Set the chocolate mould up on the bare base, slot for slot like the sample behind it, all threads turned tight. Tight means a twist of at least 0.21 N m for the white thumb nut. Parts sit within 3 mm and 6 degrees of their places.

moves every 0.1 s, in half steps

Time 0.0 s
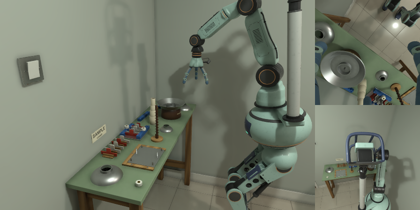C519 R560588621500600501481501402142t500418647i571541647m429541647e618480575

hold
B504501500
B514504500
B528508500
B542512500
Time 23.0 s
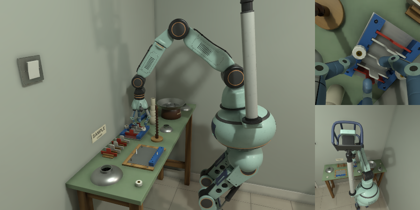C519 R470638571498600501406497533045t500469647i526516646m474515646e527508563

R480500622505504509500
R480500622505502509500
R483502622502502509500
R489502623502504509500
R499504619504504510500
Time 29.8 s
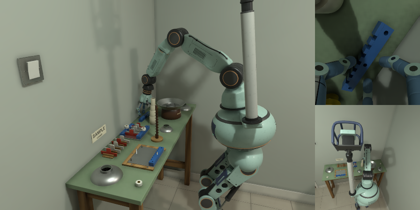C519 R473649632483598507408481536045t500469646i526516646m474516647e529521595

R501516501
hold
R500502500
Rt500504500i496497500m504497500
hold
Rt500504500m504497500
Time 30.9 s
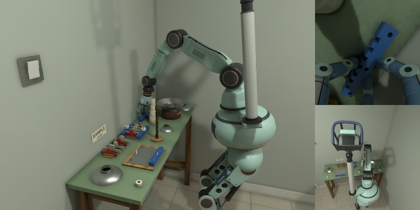C519 R473651632483598507408481535032t500474647i520512647m481512648e528522596

Ri495496500m506496499
Ri495496500m506496499
Ri495496499m501499499
Ri494496499
Ri494496499
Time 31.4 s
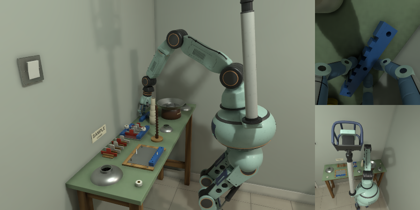C519 R473651632483598507408481535026t500472647i515509647m485510647e528522596

hold
Ri494495499
Ri494495499
Ri494495499m500499500
Ri493494498
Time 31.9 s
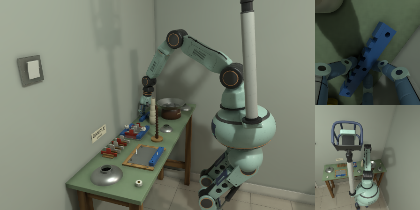C519 R473651632483598507408481535024t500472647i511508649m484510647e528522596

Ri496496498
Rt500505498i492493495m505497498
Rt500509497i489491492m509494495
Rt500511496i487490491m511493494
Ri489490492m508495496
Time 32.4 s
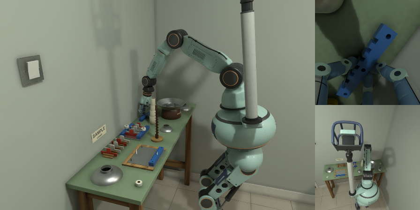C519 R473651632483598507408482535017t500472647i505507646m490507644e528522596

Ri493490494m504497498
Rm502497499
Ri495490495
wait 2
R499494499i496489495m502496498
R499484496
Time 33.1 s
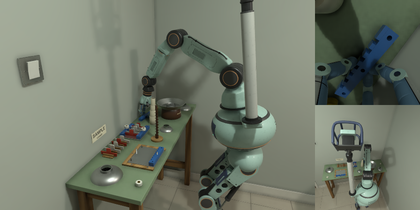C519 R473651632483598507408481535016t500472647i505507646m490506644e528522596

R494468484499498499500
R486456467497498497500
R479454438497496497500i496488496m501496499
R477456411497494494500
R479464393497494494500
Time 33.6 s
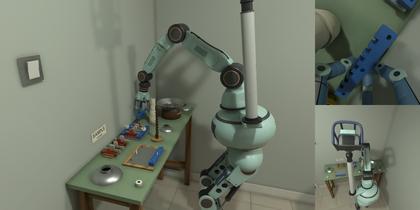C519 R469639616486599504407485533016t500471647i505506646m490506644e529514587

R482474384497494494500
R488482382496496496500t500512495i497488495m500497499
R493488378496496496500
R497494377
R498496375497496497500
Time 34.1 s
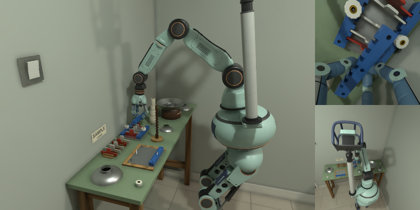C519 R466636583489599502405489529016t500471646i505506646m490506644e528508571

R498496378497496497500
R497498377497498497500
R498498378497498497500
R500498377499496496500t500513496i498489496m499496500
R498498378499496496500
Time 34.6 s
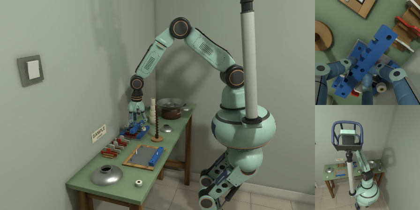C519 R466635549492600501404492527016t500471647i505506646m489506644e527507555

R497500377497496497500
R497500377
R499502382497498497500
R499506391497498497500
R497510401497496497500
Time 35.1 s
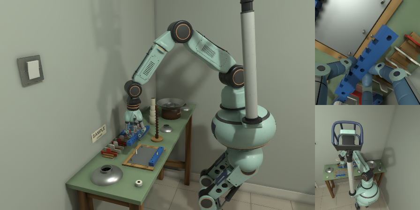C519 R465636517495600499403495524016t500471647i505506646m489505644e526511539

R499516423
R500520449
R500516473
R501512489
hold
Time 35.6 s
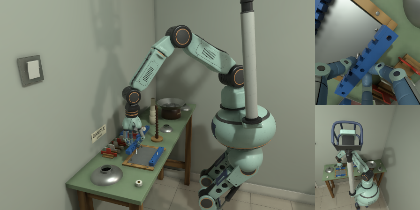C519 R465640507495600499403496524016t500471647i505506646m489505644e524516532

hold
hold
R503500500
R507502499501500499500
R509502498503500497500
R510502496503498497500
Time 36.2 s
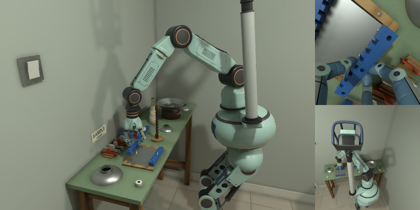C519 R466641506496600500403496524016t500471647i505506646m489505644e524516531

R510502496503498497500
R507502499
R503504500
R500506500
R499510501
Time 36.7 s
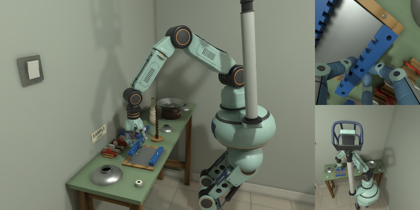C519 R468642506497600501403497523016t500471647i505506646m489505644e524516531

R500512500
R500512500
R500510500
R500510500
R500510500
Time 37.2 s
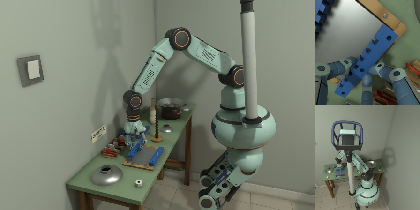C519 R468645506497600501403497523016t500471647i505506646m489505644e523518530

R500510500
R500510500
R500512500
R500512500
R500510500
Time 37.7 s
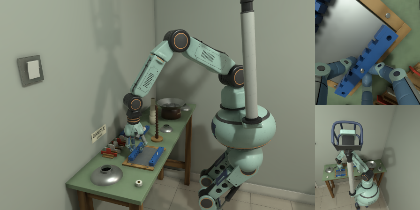C519 R468648506497600501403497523016t500471647i505506646m489505644e522520530

R500510500
R500510500t500509497i497494498m500497500
Rt500503499i500498499m500499500
R500502500t500499500i501501500m499501500
Rt500497500i503501500m497502500
